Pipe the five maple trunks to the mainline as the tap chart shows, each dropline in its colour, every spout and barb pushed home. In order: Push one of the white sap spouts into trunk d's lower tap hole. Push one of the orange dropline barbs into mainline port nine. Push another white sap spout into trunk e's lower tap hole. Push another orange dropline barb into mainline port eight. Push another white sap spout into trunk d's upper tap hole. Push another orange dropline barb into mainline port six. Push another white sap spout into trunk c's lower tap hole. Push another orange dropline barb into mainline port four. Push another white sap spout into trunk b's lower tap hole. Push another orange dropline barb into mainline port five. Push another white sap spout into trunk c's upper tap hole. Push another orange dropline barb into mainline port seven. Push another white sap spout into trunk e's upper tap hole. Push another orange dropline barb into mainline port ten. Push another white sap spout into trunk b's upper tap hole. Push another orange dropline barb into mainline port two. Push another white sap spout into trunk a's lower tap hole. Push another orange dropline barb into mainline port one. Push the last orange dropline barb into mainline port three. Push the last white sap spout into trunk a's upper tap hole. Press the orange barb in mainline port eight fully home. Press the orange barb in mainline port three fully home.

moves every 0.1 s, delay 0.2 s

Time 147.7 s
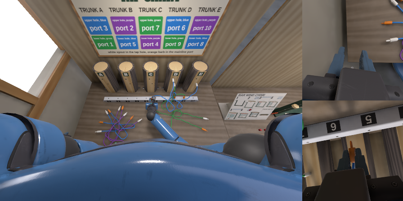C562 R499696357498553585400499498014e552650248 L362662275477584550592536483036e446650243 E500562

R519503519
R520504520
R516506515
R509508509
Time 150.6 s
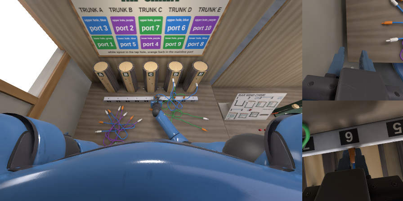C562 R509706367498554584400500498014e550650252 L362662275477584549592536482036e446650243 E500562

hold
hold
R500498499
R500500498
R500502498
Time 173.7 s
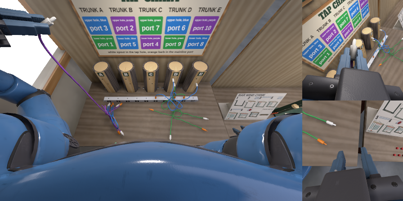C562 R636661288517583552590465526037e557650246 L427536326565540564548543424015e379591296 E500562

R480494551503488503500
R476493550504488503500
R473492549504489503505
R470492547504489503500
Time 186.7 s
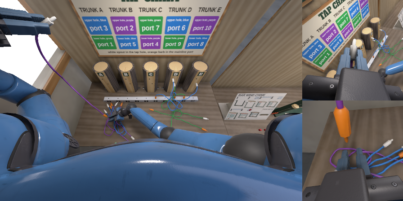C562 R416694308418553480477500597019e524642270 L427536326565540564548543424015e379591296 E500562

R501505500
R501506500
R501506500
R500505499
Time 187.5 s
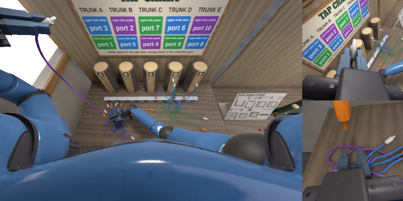C562 R417699308418553480477500597019e523641271 L427536326565540564548543424015e379591296 E500562

hold
hold
hold
hold
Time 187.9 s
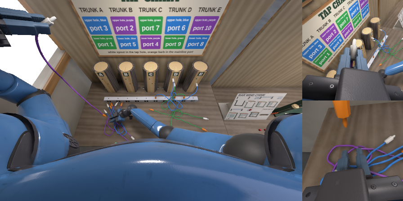C562 R417699308418553480477500597019e523641271 L427536326565540564548543424015e379591296 E500562

R508493501500500500504
R516484503500500500509
R523477505
R528471506500500500514
R531470506
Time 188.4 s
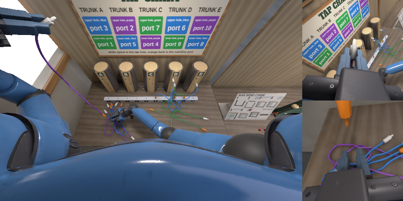C562 R420696309418554480477500597019e527643270 L427536326565540564548543424015e379591295 E500562

R532471506500501500503
R534474508500502499500
R538477510500503497500
R544482512499505495500
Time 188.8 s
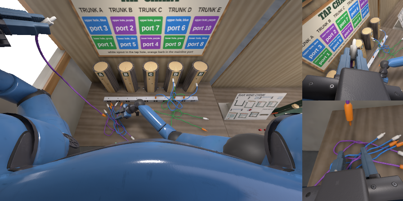C562 R433683312418554481478500598036e536647265 L427536326565540564548543424015e379591296 E500562

R550487513499507494500
R553491513500509494500
R554493512500510493500
R555494511500510492500
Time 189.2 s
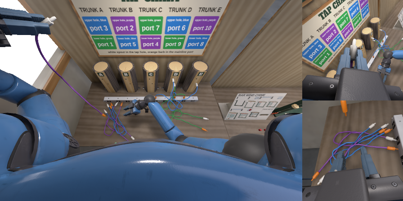C562 R452675317420559488486502599036e545649259 L427536326565540564548543424015e379591295 E500562

R555494509500510492500
R555494507500510493500
R556494505499510493500
R556494503499511492500
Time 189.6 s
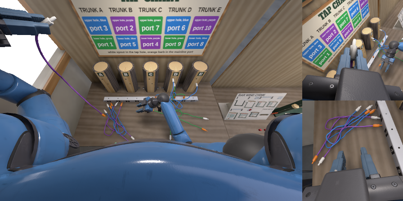C562 R476672322426568500501502600036e551650251 L427536326565540564548543424015e379591296 E500562

R556494502500511492500
R556494501501511493500
R556495499500511493500
R556495496500511492500
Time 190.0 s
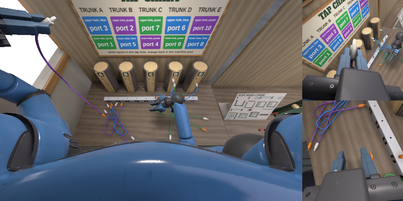C562 R501669324435575511518501598036e555650244 L427536326565540564548543424015e379591295 E500562

R556494495500511492500
R556494494500511493500
R556494492500511493500
R556494490501512493500
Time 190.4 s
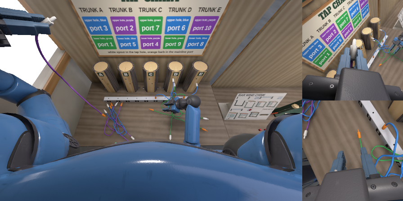C562 R526666323446581522534497594036e554650237 L427536326565540564548543424015e379591296 E500562

R556494488501512493500
R556494487502513493500
R557493488504514492500
R561493491505515492500
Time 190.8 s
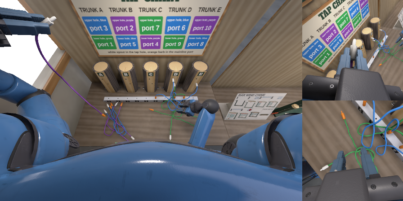C562 R551663319459585532550492586036e550650234 L427536326565540564548543424015e379591296 E500562

R565493494505515492500
R565493490504515491500
R563493484503515491500
R558493477503515492500
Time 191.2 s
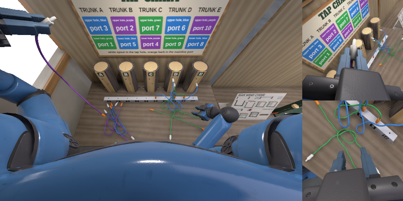C562 R577660316476586545566480572036e547650237 L427536326565540564548543424015e379591296 E500562

R553492471503515492500 L500500499
R548491467502515493500
R543491464501515494500
R540492464501515494500
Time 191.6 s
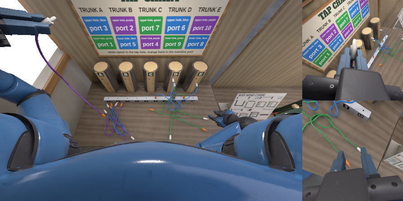C562 R602656306497585553578469555036e546650241 L427536326565540564548543424015e379591295 E500562

R539492465501515495500
R541494466501514497500
R542500468500513499500
R536514477499509503500
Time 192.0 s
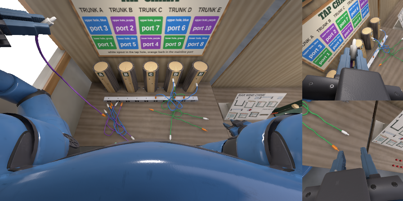C562 R620652291516583553585461535036e548650244 L427536326565540564548543424015e379591296 E500562

R526526487499505505500
R516525493499503503500
R509518497500502500500
R504509499
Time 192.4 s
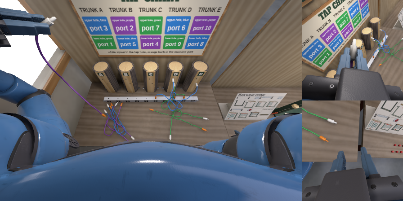C562 R635657281520584551591465523036e556650246 L427536326565540564548543424015e379591296 E500562

hold
hold
hold
hold
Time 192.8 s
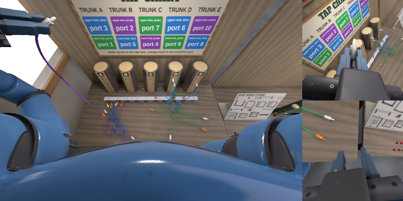C562 R638662280521584550591465522036e555650245 L427536326565540564548543424015e379591295 E500562

hold
R500500501
R500500502
hold
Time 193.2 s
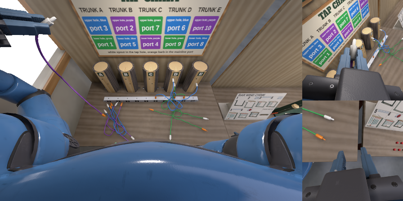C562 R638662280521584550591465522036e555650245 L427536326565540564548543424015e379591296 E500562

hold
hold
L511502498498502499500
L524506495495504498500
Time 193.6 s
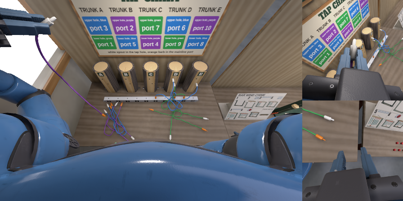C562 R638662281521584550591464522036e555650245 L427536326565540564548543424015e379591295 E500562

L539510493492506498500
L550514491490507497500
L558515490489509495500
L562515489489510493500
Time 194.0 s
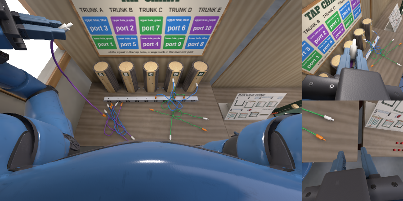C562 R638662281521584550591464522036e555650246 L440539324571543556544535417015e384592302 E500562

L562515488489510493500
L561515487489510492500
L561515486489511492500
L562515487489511492500
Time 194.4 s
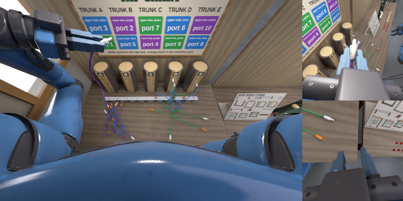C562 R638662281521584550591464522036e555650245 L467546319582543538534516407015e405597315 E500562

L562514489489510492500
L561514489489509493500
L560515487489508495500
L560515487489508497500
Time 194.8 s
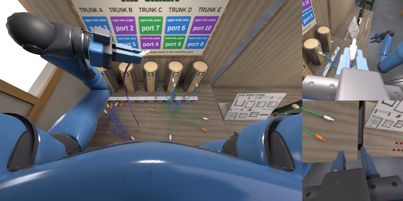C562 R638662281521584550591464522036e555650245 L494553314591537517520496402015e435608319 E500562

L560515487489508496500
L560515488490508493500
L559516491490507492500
L555519496489506493500
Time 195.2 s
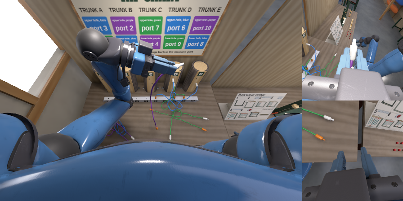C562 R638662281521584550591465522036e555650245 L521560309595532499506479403015e462619310 E500562

L537528511490500497500
L517537527491493502500
L497539537493489506500
L483538541496486508500
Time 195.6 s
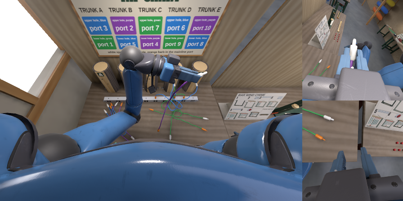C562 R638663281521584550591465522036e555650246 L541570311597524490500464407015e472630294 E500562

L478537541497485508500
L478537540496485508500
L480538538495484510500
L481540536494483512500
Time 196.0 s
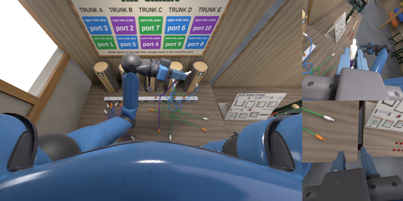C562 R638662281521584550591464522036e555650245 L535587327594534507522458412015e466636288 E500562

L481541534493482513500
L482541531493482514500
L483539527493482515500
L484538523492482515500
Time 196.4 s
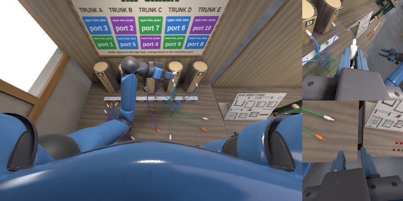C562 R638662281521584550591465522036e555650245 L526605343582551526551456426015e461639284 E500562

L485537520493482516500
L487535518493481516500
L488534516494481516500
L488533515495481517500
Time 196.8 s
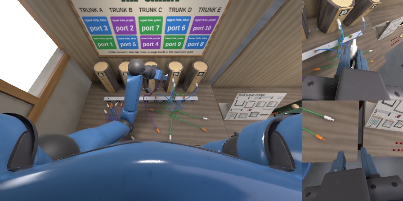C562 R638662281521584550591464522036e555650245 L519622353559571538578463448015e463640282 E500562

L487532515497480516500
L487532515499480516500
L488534516500480515500
L489535517501482513500
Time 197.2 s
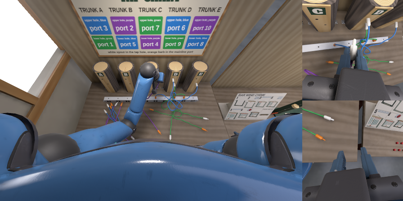C562 R638662281521584550591465522036e555650245 L513637360527585545596482477015e467640281 E500562

L492534517502487509500
L495532517502492506500
L498531517501496503500
L500529517
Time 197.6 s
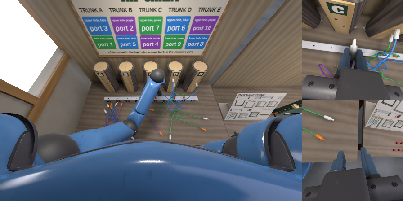C562 R638662281521584550591465522036e555650245 L508652367501587549600499500015e470640280 E500562

L501523514
L501517510
L501508505
L501502502
